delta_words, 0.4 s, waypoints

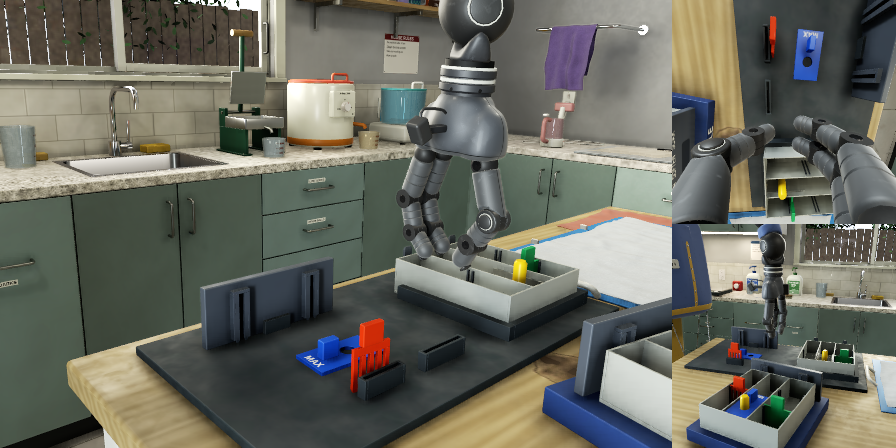R 137 191 661, -3 100 6, -62 -7 78, 23, tips 0 -23 177, 15 22 178, -15 22 178. Camera 333, 0 25 97, 100 -2 0

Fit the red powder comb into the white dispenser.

R left 92 down 13 near 99 tipleft 1 close 1t500500500i500500500m500500500
